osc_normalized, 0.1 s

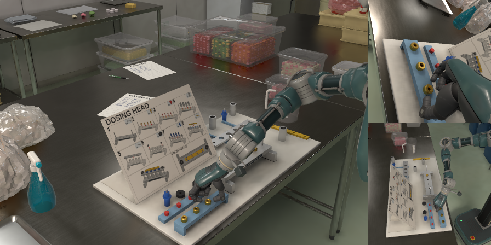R 508 -37 49, -2 -1 -100, 89 46 -2, 20, tips 16 22 107, 17 70 108, 6 43 74, -10 41 66, -22 39 60. Base. Camera 117 928 861, 39 -80 -45, -90 -43 -1

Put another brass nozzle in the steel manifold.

[0.000, 0.001, -0.008, 0.000, 0.000, 0.000, 0.65, 0.000, 0.000, 0.000, 0.003, -0.010, 0.000, 0.000, 0.000, 0.000, 0.000, 0.000, 0.000, 0.000, 0.000, 0.000, 0.000, 0.000, 0.000]
